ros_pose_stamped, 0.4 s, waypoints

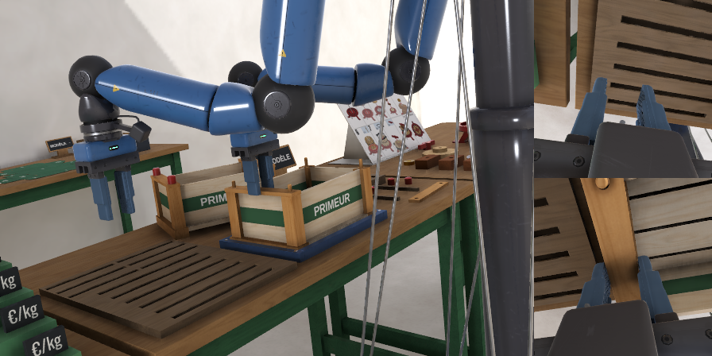R 390 78 127, 0 0 -100, 1 -100 0, 31. L 407 411 167, 0 0 -100, 2 -100 0, 34. Base. Camera -489 939 383, 69 -70 -19, -72 -68 -13
right_pose: {position: {x: 0.3897, y: 0.0779, z: 0.1267}, orientation: {x: 1.000, y: 0.006, z: 0.001, w: 0.000}}
right_gripper: {position: 0.0314}
left_pose: {position: {x: 0.4066, y: 0.4107, z: 0.1668}, orientation: {x: 1.000, y: 0.008, z: -0.001, w: 0.000}}
left_gripper: {position: 0.0337}
base: {forward: 0.0000, left: 0.0000, turn_left: 0.000}

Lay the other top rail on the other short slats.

right_pose: {position: {x: 0.3898, y: 0.0771, z: 0.1282}, orientation: {x: 1.000, y: 0.006, z: 0.000, w: 0.000}}
right_gripper: {position: 0.0497}
left_pose: {position: {x: 0.4066, y: 0.4107, z: 0.1668}, orientation: {x: 1.000, y: 0.008, z: 0.000, w: 0.000}}
